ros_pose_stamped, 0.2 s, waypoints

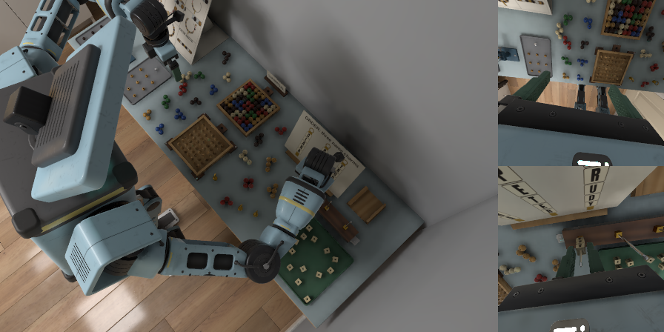R 553 -324 84, 0 0 -100, 19 -98 0, 23. L 382 193 292, 0 0 -100, 0 -100 0, 110. Base. Camera 215 -527 1310, 17 29 -94, 82 -57 -3
right_pose: {position: {x: 0.5526, y: -0.3235, z: 0.0835}, orientation: {x: 0.995, y: 0.097, z: 0.000, w: 0.002}}
right_gripper: {position: 0.0230}
left_pose: {position: {x: 0.3816, y: 0.1929, z: 0.2920}, orientation: {x: 1.000, y: 0.001, z: 0.000, w: 0.000}}
left_gripper: {position: 0.1100}
base: {forward: 0.0000, left: 0.0000, turn_left: 0.000}

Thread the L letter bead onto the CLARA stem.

right_pose: {position: {x: 0.5302, y: -0.3292, z: 0.0895}, orientation: {x: 0.996, y: 0.093, z: 0.000, w: 0.002}}
left_pose: {position: {x: 0.3814, y: 0.1928, z: 0.2920}, orientation: {x: 1.000, y: 0.001, z: 0.000, w: 0.000}}
base: {forward: 0.0002, left: -0.0001, turn_left: 0.000}
